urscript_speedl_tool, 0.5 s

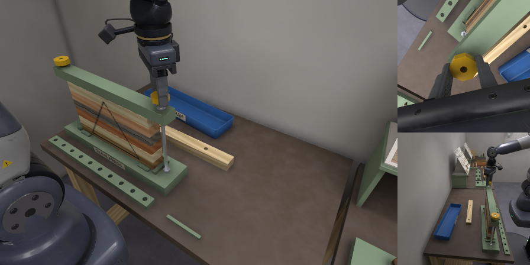R -80 285 484, 1 100 0, -40 0 92, 38. Base. Camera 1363, 1 62 78, 100 -2 0

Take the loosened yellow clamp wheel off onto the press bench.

speedl(in_tool([-0.020, -0.013, -0.057, 0.00, 0.00, 0.41]), a=5)
rq_move(255)
set_base([0.000, 0.000, 0.000])
